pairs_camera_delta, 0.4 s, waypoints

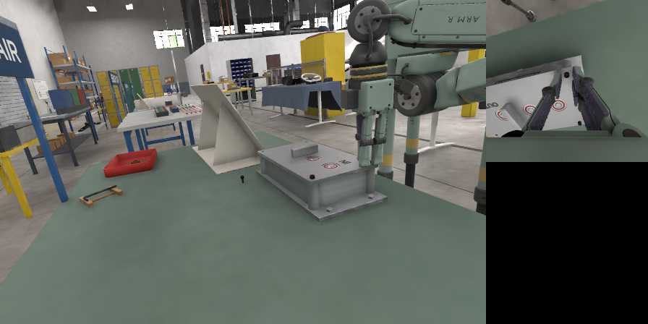R 253 -15 552, 12 94 31, 9 30 -95, 19. Base. Camera 1139, -12 -94 -30

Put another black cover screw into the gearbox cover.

position x=-9 y=-33 z=+7 rotation rx=-0.2 ry=-1.9 rz=-0.6 grip=-1 | base forward=+0 left=+0 turn_left=+0.0
